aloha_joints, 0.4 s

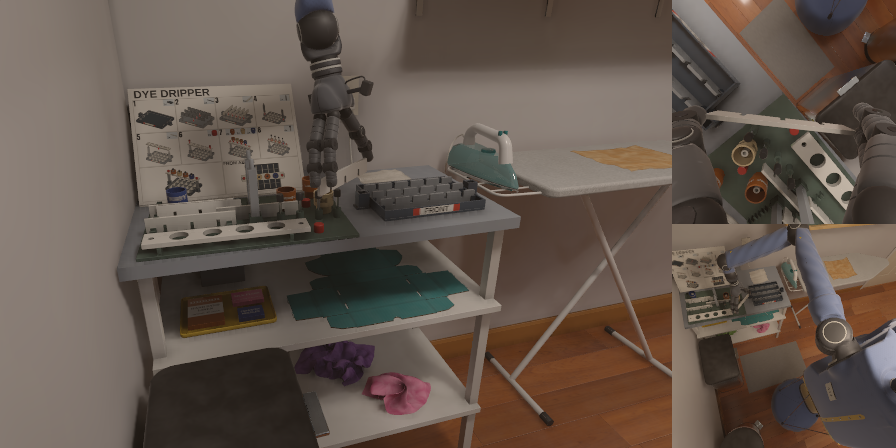R joints 71 105 -99 95 -73 12 39, 270 -852 149, -15 20 -97, 76 65 2, 152, tips 0 -104 170, 15 94 176, -15 101 172. Torso joints 924. Base. Camera 619 -34 402, -34 -86 -39, -93 37 0
[1.236, 1.834, -1.728, 1.662, -1.266, 0.207, 0.673, 1.00, 0.000, -0.104, 0.170, 0.015, 0.094, 0.176, -0.015, 0.101, 0.172, 0.924, 0.000, 0.000, 0.000]

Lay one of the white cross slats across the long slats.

[1.160, 1.941, -1.779, 1.732, -1.185, 0.161, 0.394, 1.00, 0.000, -0.090, 0.177, 0.015, 0.088, 0.179, -0.015, 0.088, 0.178, 0.922, 0.000, 0.000, 0.000]
